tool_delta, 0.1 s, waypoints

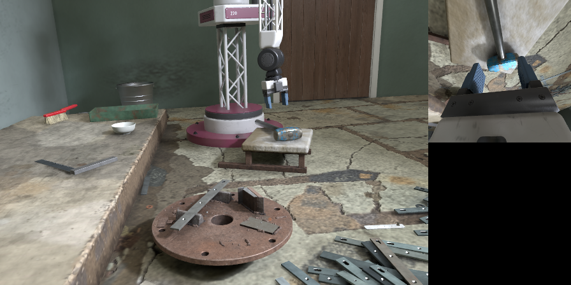R 255 257 1500, 12 99 -5, 96 -10 25, 64. Camera 404, -1 27 96, 100 5 0

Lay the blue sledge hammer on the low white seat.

done
